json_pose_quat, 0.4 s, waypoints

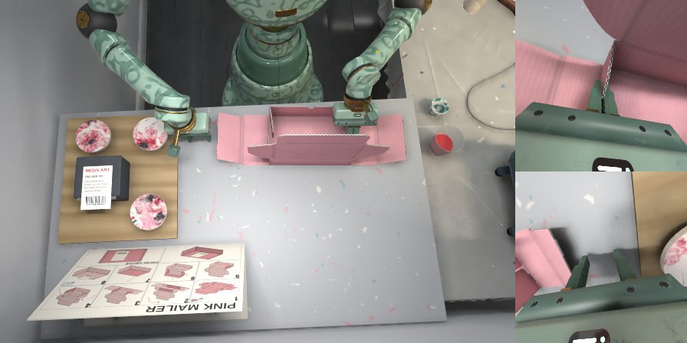R 419 -298 26, 4 14 -99, -19 -97 -14, 45. L 517 116 26, 61 -11 -78, -17 -99 0, 2. Base. Camera 820 -189 1086, -25 3 -97, 18 98 -1
{"right": {"position": [0.419, -0.298, 0.026], "rotation": [0.071, -0.993, 0.094, -0.011], "gripper": 0.045}, "left": {"position": [0.517, 0.116, 0.026], "rotation": [0.029, 0.941, -0.079, 0.329], "gripper": 0.002}, "base": [0.000, 0.000, 0.000]}

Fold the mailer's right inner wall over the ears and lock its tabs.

{"right": {"position": [0.424, -0.280, 0.025], "rotation": [0.092, -0.991, 0.094, -0.010]}, "left": {"position": [0.517, 0.116, 0.019], "rotation": [0.028, 0.938, -0.074, 0.337], "gripper": 0.001}}
